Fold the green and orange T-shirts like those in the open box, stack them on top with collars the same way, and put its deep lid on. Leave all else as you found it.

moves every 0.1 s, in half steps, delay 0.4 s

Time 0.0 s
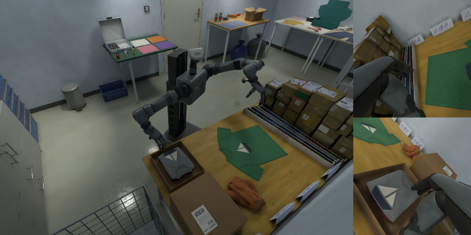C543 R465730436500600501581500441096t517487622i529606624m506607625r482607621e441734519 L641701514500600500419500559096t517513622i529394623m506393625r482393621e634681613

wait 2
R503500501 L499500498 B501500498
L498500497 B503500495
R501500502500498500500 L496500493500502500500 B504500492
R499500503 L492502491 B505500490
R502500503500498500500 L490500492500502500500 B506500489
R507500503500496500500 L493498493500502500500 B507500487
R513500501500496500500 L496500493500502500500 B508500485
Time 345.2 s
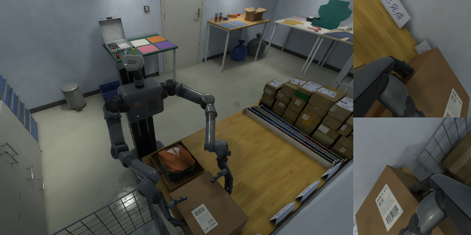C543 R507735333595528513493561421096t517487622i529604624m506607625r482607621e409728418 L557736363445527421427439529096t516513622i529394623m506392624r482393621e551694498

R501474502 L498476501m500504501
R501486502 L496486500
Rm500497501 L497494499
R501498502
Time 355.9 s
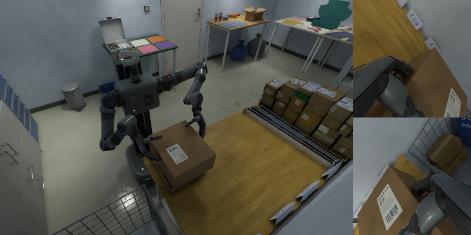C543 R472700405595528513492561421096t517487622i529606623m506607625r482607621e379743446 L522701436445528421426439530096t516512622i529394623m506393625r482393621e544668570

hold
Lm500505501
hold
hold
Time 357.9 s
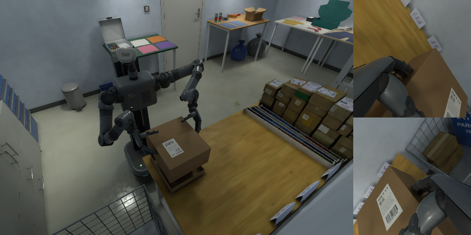C543 R468701413595528513492561421096t517487622i529606623m506607625r482607621e374743454 L518701443445528421426439529096t516512622i529394623m506393625r482393621e539668578

hold
hold
hold
hold
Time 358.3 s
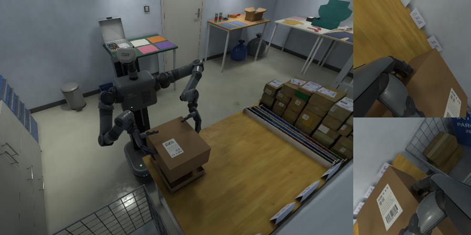C543 R468701413595528513492561421096t517487622i529606623m506607625r482607621e374743454 L518701443445528421426439529096t516512622i529394623m506393625r482393621e539668578

Lm500505501
hold
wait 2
Rm500494501
hold
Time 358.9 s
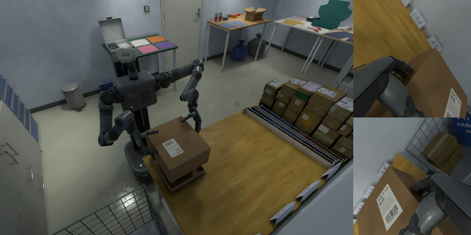C543 R468701413595528513492561421096t517487622i529606623m506607625r482607621e374743454 L518701443445528421426439529096t516512622i529394623m506393625r482393621e539668578

hold
hold
Rm500495501
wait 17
Rm500496501 Lm500504501
hold
hold
hold
hold
hold
Rm500495501
hold
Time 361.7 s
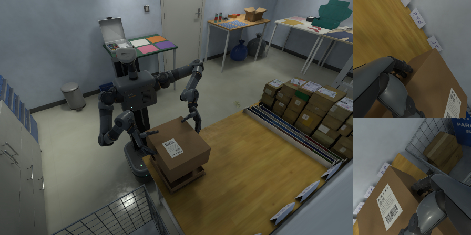C543 R468701413595528513492561421096t517487622i529606623m506607625r482607621e374743454 L518701443445528421426439529096t516512622i529394623m506393625r482393621e539668578

hold
hold
Lm500505500
hold
Lm500505501
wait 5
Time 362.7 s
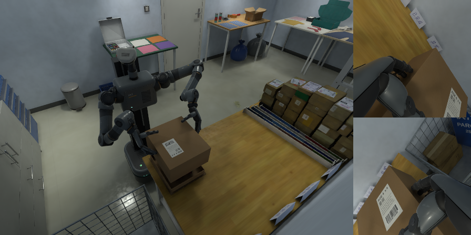C543 R468701413595528513492561421096t517487622i529606623m506607625r482607621e374743454 L518701443445528421426439529096t516512622i529394623m506393624r482393621e539668578

hold
hold
hold
hold
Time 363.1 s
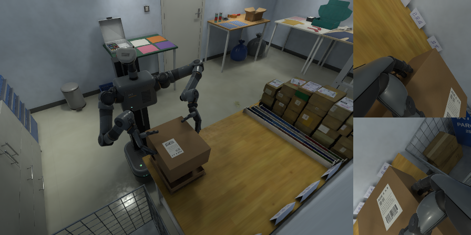C543 R468701413595528513492561421096t517487622i529606623m506607625r482607621e374743454 L518701443445528421426439529096t516512622i529394623m506393624r482393621e539668578

hold
hold
hold
hold
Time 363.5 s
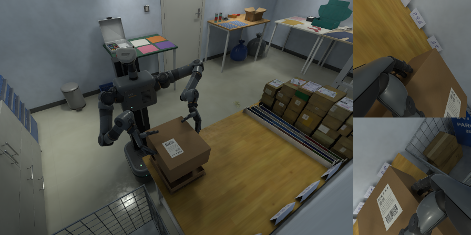C543 R468701413595528513492561421096t517487622i529606623m506607625r482607621e374743454 L518701443445528421426439529096t516512622i529394623m506393624r482393621e539668578

hold
hold
hold
Lm500505502
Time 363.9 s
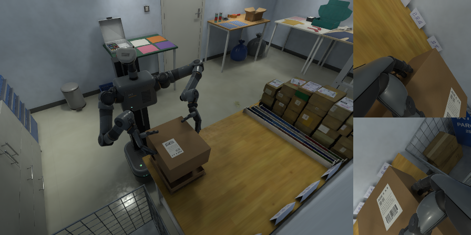C543 R468701413595528513492561421096t517487622i529606623m506607625r482607621e374743454 L518701443445528421426439529096t516512622i529394623m506393624r482393621e539668578

hold
hold
Lm500506501
hold
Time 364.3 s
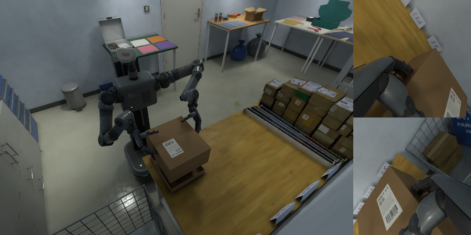C543 R468701413595528513492561421096t517487622i529606623m506607625r482607621e374743454 L518701443445528421426439529096t516512622i529394623m506393625r482393621e539668578

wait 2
R502506503 L496506500
R502514503501498497500 L495514503
R502522503 L495522503498500501500
R502526503499496498500m500494501 L495528503m500505500
R502528503 L496530500
R502530503 L497532499
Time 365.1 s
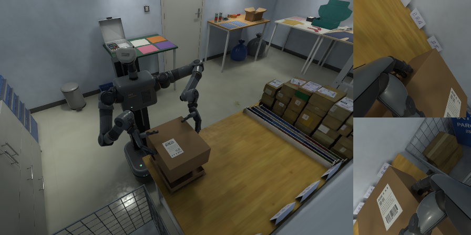C543 R468701413595528512492561421096t517487622i529606623m506607625r482607621e374744455 L518702443446528421426439529096t516512622i529394623m506393625r482393621e539668578

R504532502m500495501 L497532499
R503530501 L497530499
R503530501 L497530499
R502532503 L497532499
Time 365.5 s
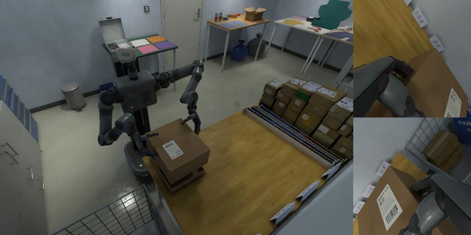C543 R468707413595528514493560421096t517487622i529606623m506607624r482607621e371746458 L518707444446528420426439529096t516512622i529394623m506393624r482393621e539670578

R502532503 L497532499
R504530502 L497532499
R503528501 L497528499
R501526502 L496524498m500505502
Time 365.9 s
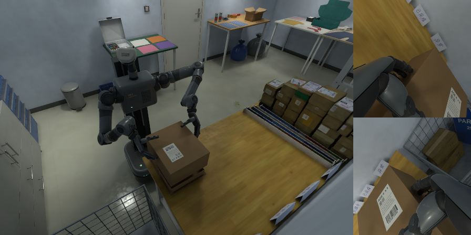C543 R468713413595528514494560421096t517487622i529606623m506607624r482607621e369749462 L518714444446528420426439529096t516512622i529394623m506393624r482393621e540673577

R501520502 L496520498
R504514502 L497514499
hold
hold
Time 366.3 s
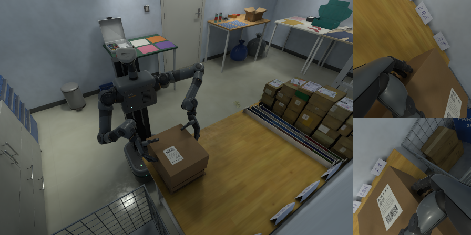C543 R468720413595528514494560421096t517487622i529606623m506607624r482607621e367751466 L518720444446527420426439529096t516512622i529394623m506393624r482393621e541676576

hold
hold
hold
Lm500506501
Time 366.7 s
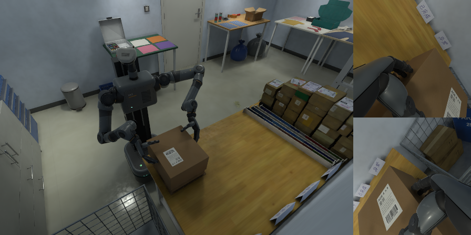C543 R468723413595528514494560421096t517487622i529606623m506607624r482607621e366752468 L518723444446527420426439529096t516512622i529394623m506392625r482393621e542679576

hold
Rm500496501
hold
hold
hold
hold
Rm500495501
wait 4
Lm500506500
Rm500494501
hold
Lm500505501
hold
hold
hold
Lm500505502
hold
hold
hold
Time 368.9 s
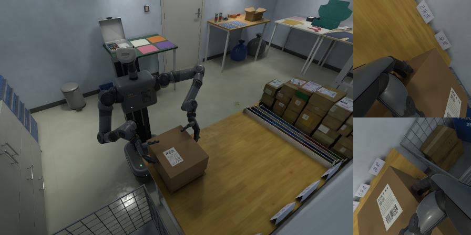C543 R468723413595528514494560421096t517487622i529606623m506607624r482607621e366752468 L518723444446528420426439529096t516512622i529394623m506393624r482393621e542679576

Rm500495502
hold
hold
Rm500494501
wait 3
Lm500506501
hold
Rm500494500
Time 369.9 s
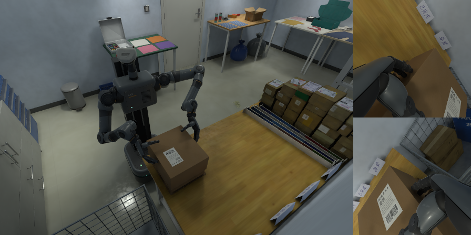C543 R468723413595528514493560421096t517487622i529606623m506607625r482607621e366752468 L518723444446528420426439529096t516512622i529394623m506393625r482393621e542679576

Lm500506501
hold
Rm500495501
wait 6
Rm500495502
hold
hold
hold
hold
hold
Rm500494501
hold
hold
hold
hold
hold
Rm500494500
hold
hold
Rm500495501
hold
hold
hold
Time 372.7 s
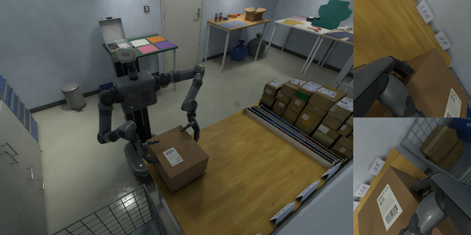C543 R468723413595528514493560421096t517487622i529606623m506606624r482607621e366752468 L518723444446528420426439529096t516512622i529394623m506393625r482393621e542679576

Rm500495502
hold
Rm500495502 Lm500505500
hold
hold
Lm500505501
hold
Rm500494501
Lm500505502
Rm500494500
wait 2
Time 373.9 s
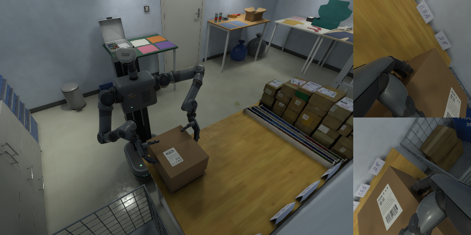C543 R468723413595528514494560421096t517487622i529606623m506607625r482607621e366752468 L518723444446527420426439529096t516512622i529394623m506393624r482393621e542679576

hold
R502504503 L497504499
R500506504499500498500 L497508499497502499500
R502510503m500496501 L497510499
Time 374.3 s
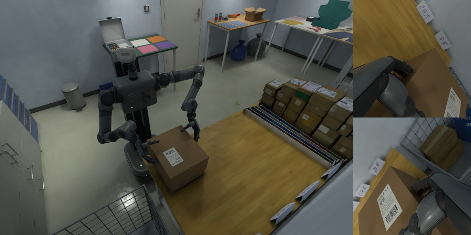C543 R468723413595528514494560421096t517487622i529606623m506607624r482607621e366752468 L518723444446528420426439529096t516512622i529394623m506392625r482393621e542679576

R501512502 L497512499
R501516502m500496502 L496514498
R503516501 L496516498
R503516501 L497516499
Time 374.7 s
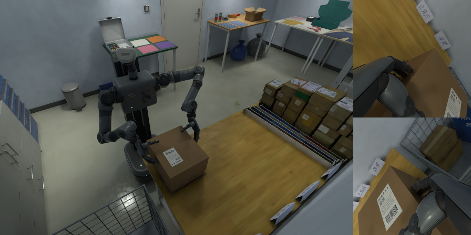C543 R468724413595528513493560420096t517487622i529606623m506606624r482607621e365752468 L518724444446527420426440530096t516512622i529394623m506393625r482393621e542680576

R504514502 L497514499
R502514503 L497514499
R502512503e492502505 L497512499
R503510501e492500503 L497510499e500518500
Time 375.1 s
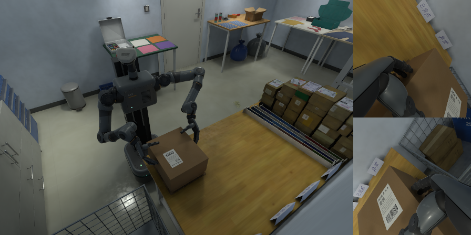C543 R468727413595528513493560420096t517487622i529606623m506608625r482607621e364753470 L517727444446527420426440530096t516512622i529394623m506393625r482393621e542684576

R503506501 L496506498e503518501
Rm500494500 Le502512499
hold
Lm500505500
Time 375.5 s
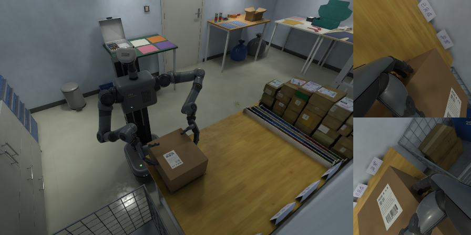C543 R468730413595528513493560420096t517487622i529606623m506608625r482607621e363754472 L518730444446527420426440530096t516512622i529394623m506393625r482393621e542686576

hold
Rm500495501
hold
Lm500505501
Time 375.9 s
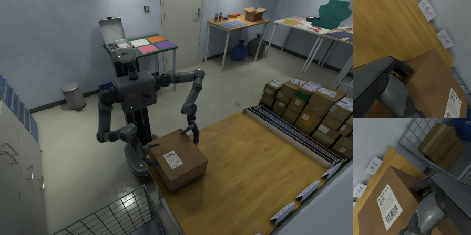C543 R468730413595528513493560420096t517487622i529606623m506607624r482607621e363754472 L518731444446527420426440530096t516512622i529394623m506393625r482393621e542689576

hold
hold
Rm500496502
Lm500505502
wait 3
Rm500494501
hold
hold
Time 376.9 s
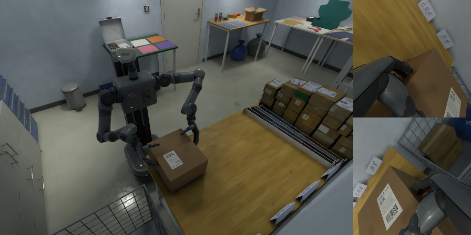C543 R468730413595528513493560420096t517487622i529606623m506608625r482607621e363754472 L517731444446527420426440530096t516512622i529394623m506393625r482393621e542689576

hold
hold
hold
hold
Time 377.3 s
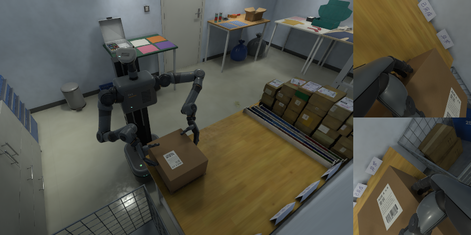C543 R468730413595528513493560420096t517487622i529606623m506608625r482607621e363754472 L517731444446527420426440530096t516512622i529394623m506392625r482393621e542689576

Lm500506501
Rm500494500
hold
hold
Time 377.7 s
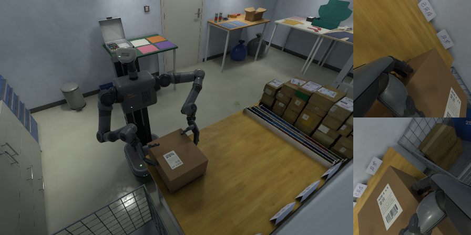C543 R468730413595528513493560420096t517487622i529606623m506607625r482607621e363754472 L517731444446527420426440530096t516512622i529394623m506393625r482393621e542689576

hold
Rm500495501
hold
Rm500495502
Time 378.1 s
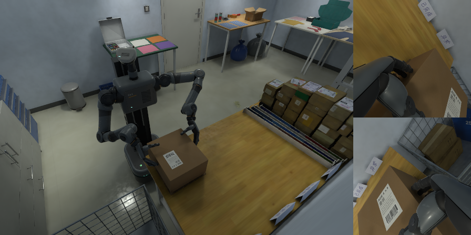C543 R468730413595528513493560420096t517487622i529606623m506607624r482607621e363754472 L518731444446527420426440530096t516512622i529394623m506393625r482393621e542689576

hold
hold
hold
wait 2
R504504502 L497504499
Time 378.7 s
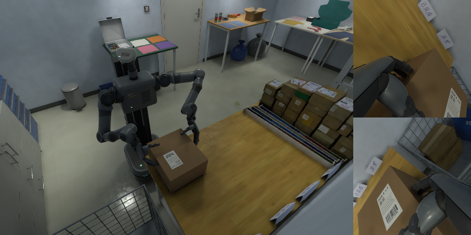C543 R468730413595528513493560420096t517487622i529606623m506607625r482607621e363754472 L518731444446527420426440530096t516512622i529394623m506393625r482393621e542689576

R504506502 L497506499m500506500e500514500
R501510502 L497508499e500520500
R501512502 L496512500e499522498
R503512501 L494512499e499522498
R504512502 L497512499498502501500m500504501e498520501
R502514503 L497514499e497526499
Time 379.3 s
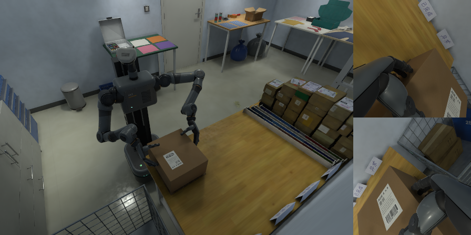C543 R468731413595528513493560420096t517487622i529606623m506607625r482607621e362754472 L518732444446527420426440530096t516512622i529394623m506394624r482393621e542690576

R504514502501500497500 L497514499m500504502e497524499
R504514502 L497514499e497526502
R501512502 L497512499
R501512502 L497512499
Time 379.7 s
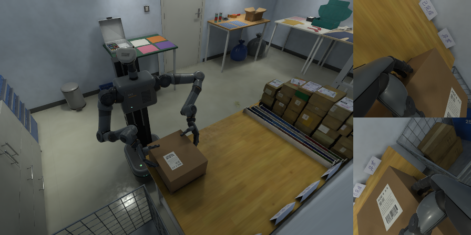C543 R468734413595528513493560420096t517487622i529606623m506607625r482607621e362754473 L518734444446527420426440530096t516512622i529394623m506393624r482393621e542694577

R504510502m500495500 L497512499e497522502
R504510502 L496510498e496526500
R504510502 L496510498m500504501e497520502
Rm500498501
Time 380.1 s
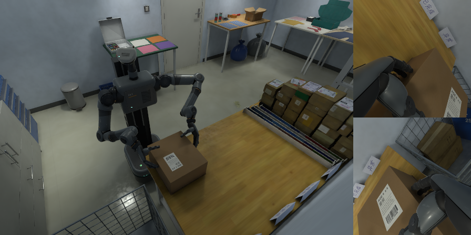C543 R468737413595528512493560420096t517487622i529606623m506607625r482607621e361755475 L518737444446527420426440530096t516512622i529394623m506393625r482393621e541698577

hold
hold
R506504501m500498501
Rm500499501 Lm500503501
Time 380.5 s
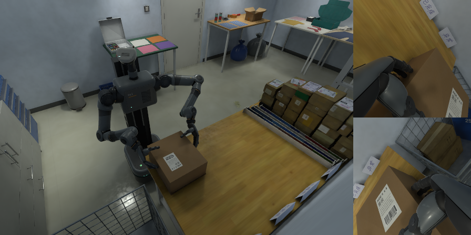C543 R467738413595528512493559420096t517487622i529606623m506605624r482607621e360755476 L518738444446527420426440530096t516512622i529394623m506394625r482393621e541702578

hold
hold
hold
hold
Rm500499501
Lm500503500
hold
hold
hold
Lm500503501
hold
Rm500498500
hold
Lm500502501
hold
hold
hold
hold
Rm500498501 Lm500503501
Lm500503502
hold
hold
Lm500503501
Rm500497501
hold
Lm500503500
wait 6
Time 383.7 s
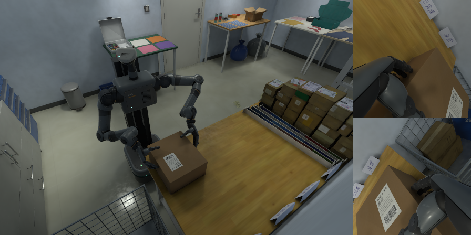C543 R468738413595527512493560420096t517487622i529606623m506608625r482607621e361755476 L517738444446527420426440530096t516512622i529394623m506393625r482393621e541702578

hold
Rm500496501
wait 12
Rm500495501
hold
hold
hold
hold
hold
hold
hold
hold
hold
hold
Rm500496501
hold
R501502502 L501504502
R492500495 L509502506
R481496488 L520498513e497488518
R468488482m500499500 L532490520m500500501e495480527
R458480482m500503499 L539482525m500498499e495466534
R456474483 L539474528m500498499
R458472482 L536472527
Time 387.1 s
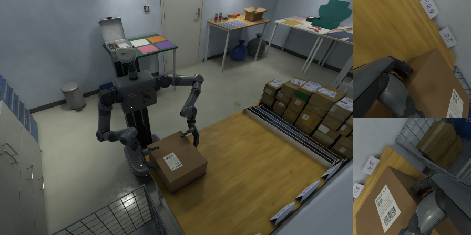C543 R466738412595527513494560420096t517487622i529606623m506604625r482607621e360755476 L519738445445527421426440531096t516512622i529394623m506395625r482393621e541702578

R462468484m500501500 L533470526
R463468486 L530468526
R464466487 L528466525
R465464489 L526464526
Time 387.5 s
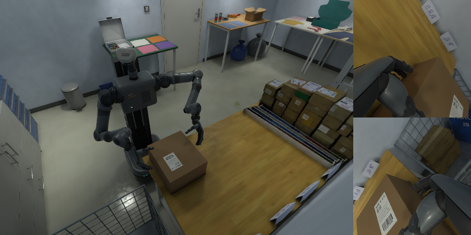C543 R458733408595527513494560420096t517487622i529606623m506606625r482607621e356754475 L527734451445526421426440531096t516512622i529394623m506394625r482393621e539694584

R466460491 L525462525
R467458492 L522458524
R468458494 L520458525
R470458493 L520456525
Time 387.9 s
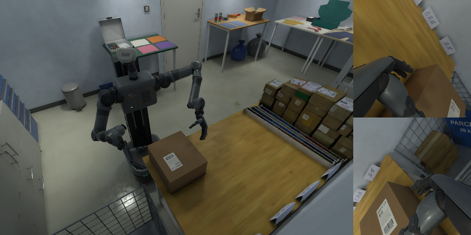C543 R450726405595527513494560420096t517487622i529606623m506607625r482607621e353752473 L533727456445526420426440531096t516512622i529394623m506393624r482393621e537678589

R473460495 L518460522e453422492
R480466498 L513466518
R485474498e492486486 L506476513
R490482499 L504482507
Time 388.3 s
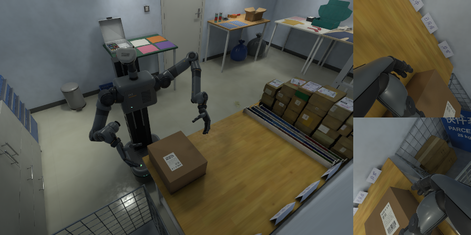C543 R443717403595527513494560420096t517487622i529606623m506607625r482607621e351749469 L538718462445526421426440531096t516512622i529394623m506393624r482393621e529658589

hold
R501498502
hold
hold
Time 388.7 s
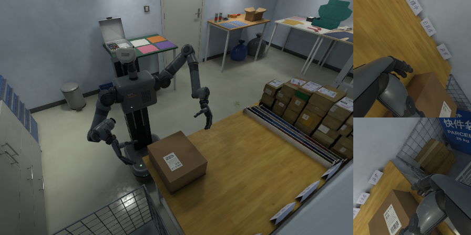C543 R438710403596527513494560421096t517487622i529606623m506607625r482607621e349746466 L540711465445527421426440531096t516512622i529394623m506393624r482393621e520643586

hold
hold
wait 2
R499500498
hold
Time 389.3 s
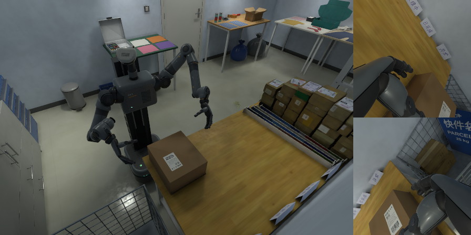C543 R438710403595527513494560421096t517487622i529606623m506607625r482607621e349746465 L540710465445526421426440531096t516512622i529394623m506393624r482393621e518641586

hold
hold
hold
hold
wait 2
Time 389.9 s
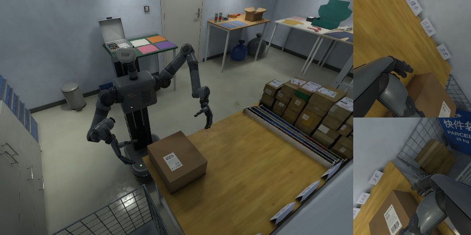C543 R438710403595527513494560421096t517487622i529606623m506607625r482607621e349746465 L540710465445526421426440531096t516512622i529394623m506393624r482393621e518641586

hold
hold
hold
hold
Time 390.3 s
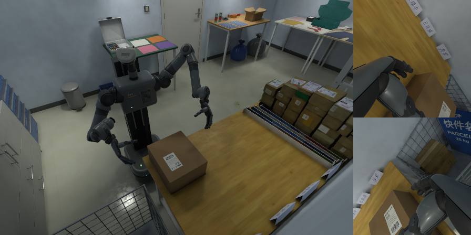C543 R438710403595527513494560421096t517487622i529606623m506607625r482607621e349746465 L540710465445526421426440531096t516512622i529394623m506393624r482393621e518641586

hold
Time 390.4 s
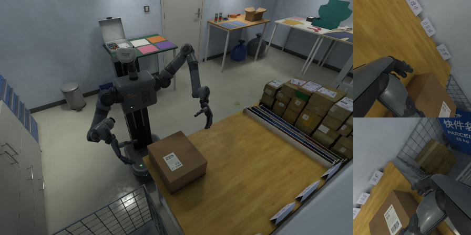C543 R438710403595527513494560421096t517487622i529606623m506607625r482607621e349746465 L540710465445526421426440531096t516512622i529394623m506393624r482393621e518641586

hold
hold
hold
hold
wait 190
done
